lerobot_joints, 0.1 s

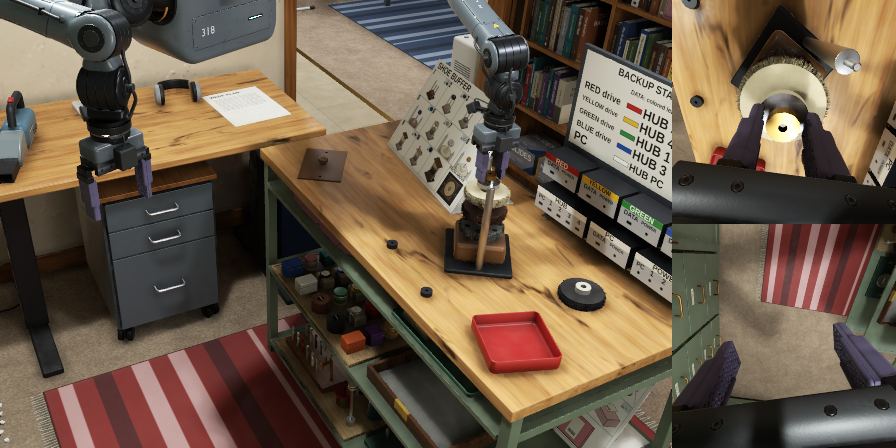R joints 16 110 -20 130 -75 12 125, 300 -463 394, 0 0 -100, 0 100 0, 94. L joints 88 41 -111 72 -68 5 94, 563 343 230, 0 0 -100, 48 88 0, 40. Torso joints 672. Base. Camera 1325 -1101 1099, -54 64 -54, 75 66 3
{"right_j1.pos": 15.9, "right_j2.pos": 109.6, "right_j3.pos": -20.2, "right_j4.pos": 129.6, "right_j5.pos": -75.2, "right_j6.pos": 12.4, "right_j7.pos": 125.0, "right_grip.pos": 100, "left_j1.pos": 88.3, "left_j2.pos": 41.0, "left_j3.pos": -110.7, "left_j4.pos": 72.4, "left_j5.pos": -68.5, "left_j6.pos": 5.3, "left_j7.pos": 93.8, "left_grip.pos": 42, "t1.pos": 672.4, "forward.pos": 0.0, "left.pos": 0.0, "turn_left.pos": 0.0}

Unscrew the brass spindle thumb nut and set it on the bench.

{"right_j1.pos": 15.9, "right_j2.pos": 109.6, "right_j3.pos": -20.2, "right_j4.pos": 129.6, "right_j5.pos": -75.2, "right_j6.pos": 12.4, "right_j7.pos": 125.0, "right_grip.pos": 100, "left_j1.pos": 91.4, "left_j2.pos": 40.0, "left_j3.pos": -116.8, "left_j4.pos": 73.3, "left_j5.pos": -65.2, "left_j6.pos": 8.4, "left_j7.pos": 66.5, "left_grip.pos": 42, "t1.pos": 672.6, "forward.pos": 0.0, "left.pos": 0.0, "turn_left.pos": 0.0}
